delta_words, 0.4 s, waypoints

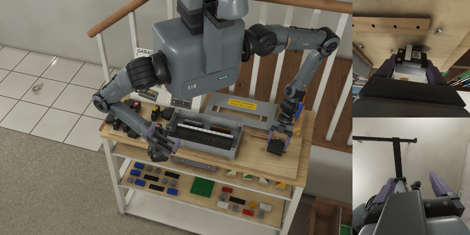R -71 1061 933, 15 -92 -35, 85 31 -43, 94. L 468 1559 1301, -20 91 -36, 88 1 -48, 76. Base. Camera 1625, -2 72 69, 100 3 0

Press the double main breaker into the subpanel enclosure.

R right 1 L left 27 up 84 away 7 tipaway 5 ccw 5 tipleft 4 close 10 B500500500
